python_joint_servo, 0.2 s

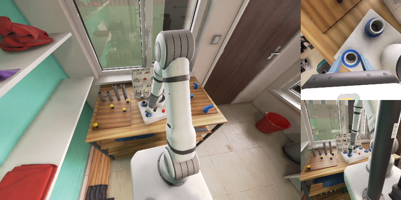R joints -2 29 135 52 13 -101, 456 54 103, 14 18 -97, 79 -61 0, 56. Torso joints 521. Base. Head -12 49. Camera 0 135 790, 65 -13 -75, -20 -98 0
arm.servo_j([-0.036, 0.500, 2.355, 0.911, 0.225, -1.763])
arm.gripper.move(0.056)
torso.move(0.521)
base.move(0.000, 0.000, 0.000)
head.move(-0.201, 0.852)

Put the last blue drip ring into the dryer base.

arm.servo_j([-0.036, 0.515, 2.354, 0.962, 0.216, -1.815])
arm.gripper.move(0.046)
